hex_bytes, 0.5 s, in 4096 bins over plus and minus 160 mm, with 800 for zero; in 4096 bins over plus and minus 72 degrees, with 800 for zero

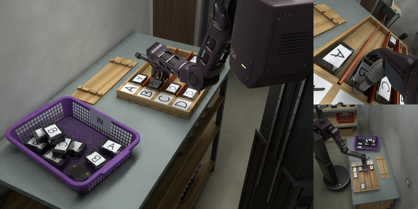R 0 877 1306, -19 98 -8, 43 16 89, 81, tips 13 -11 102, 18 91 102, 3 90 104, -11 91 100, -23 87 86. Base. Camera 924, 0 61 79, 100 -1 0

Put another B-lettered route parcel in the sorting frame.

88B68C69B7FA7FE7B100080180D80C8008008008008008007FF8137FE7FD80D7F8800800800
